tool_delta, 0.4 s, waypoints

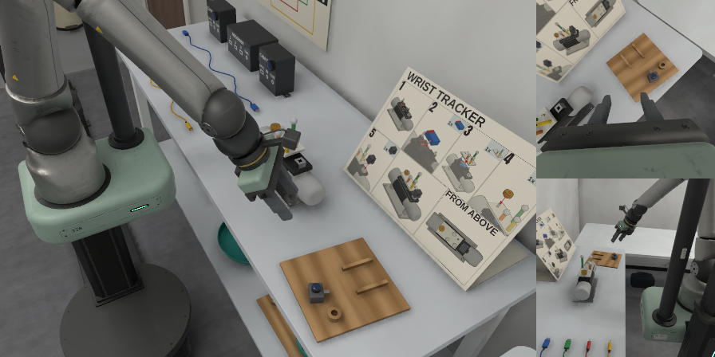R 39 590 583, 50 87 0, -20 12 -97, 52. Base. Camera 776, 0 68 74, 100 0 0

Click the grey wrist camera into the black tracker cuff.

R485598621505510467500
